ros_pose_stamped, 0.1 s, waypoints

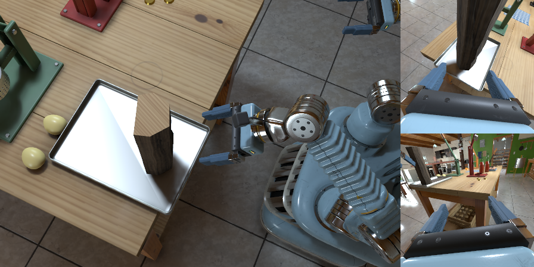R 316 -257 70, 89 44 -7, 45 -89 9, 94. L 500 289 177, 73 29 -62, 37 -93 0, 94. Camera 417 583 990, 12 -34 -93, -91 -42 4
right_pose: {position: {x: 0.3161, y: -0.2574, z: 0.0695}, orientation: {x: -0.703, y: -0.201, z: -0.670, w: 0.125}}
right_gripper: {position: 0.0940}
left_pose: {position: {x: 0.5003, y: 0.2893, z: 0.1774}, orientation: {x: -0.883, y: -0.168, z: -0.430, w: 0.081}}
left_gripper: {position: 0.0940}

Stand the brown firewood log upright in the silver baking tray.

finished: true
